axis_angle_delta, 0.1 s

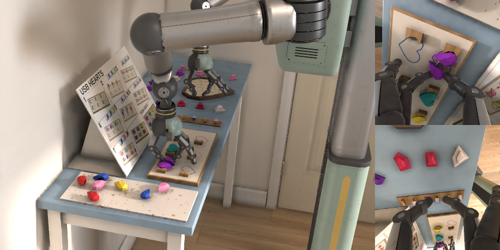R 401 -331 892, -6 14 -99, -100 1 7, 18, tips 0 -19 144, 23 102 129, 0 18 146, -23 102 129. L 413 74 833, -7 -2 -100, 96 27 -7, 20, tips 0 21 144, 23 -78 145, 0 -17 146, -23 -79 145. Base. Camera 76 1500 1669, 17 -88 -44, -97 -22 5

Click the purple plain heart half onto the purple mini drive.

right position: 0.0 0.1 0.0; rotation: -0.95 0.29 0.16 0.1; gripper: 1.9; thumb: 0.0 0.0 0.0; index: 0.0 0.0 0.0; middle: 0.0 0.0 0.0; ring: 0.0 0.0 0.0
left position: 0.1 0.4 -0.2; rotation: 0.99 -0.15 0.08 0.4; gripper: 0.5; thumb: 0.0 -0.9 -0.3; index: 0.0 0.0 0.0; middle: 0.0 1.8 -0.8; ring: 0.0 0.1 0.0
base: 0.0 0.0 0.0
